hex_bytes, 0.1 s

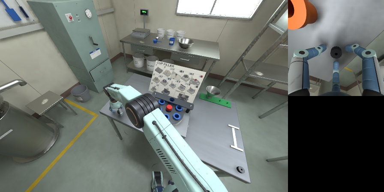R -212 687 438, 0 100 0, -38 0 -92, 56, tips 0 -37 146, 31 18 146, -31 18 146. Base. Camera 706, 0 75 66, 100 0 0

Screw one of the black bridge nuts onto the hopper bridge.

802803808800800800A3780080F7FD7DD7E97FA81C7EC7FA800800800
